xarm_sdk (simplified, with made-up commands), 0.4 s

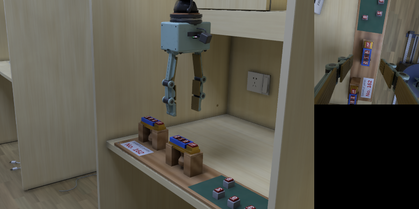R 737 -379 962, 0 0 -100, -100 -1 0, 80. Camera 81 -1208 1258, 54 80 -27, 83 -56 0
arm.set_servo_cartesian([737.4, -379.3, 962.2, -179.8, -0.1, -89.1])
arm.set_gripper_position(386)

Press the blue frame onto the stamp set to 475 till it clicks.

arm.set_servo_cartesian([738.0, -379.8, 964.4, -180.1, 0.0, -89.2])
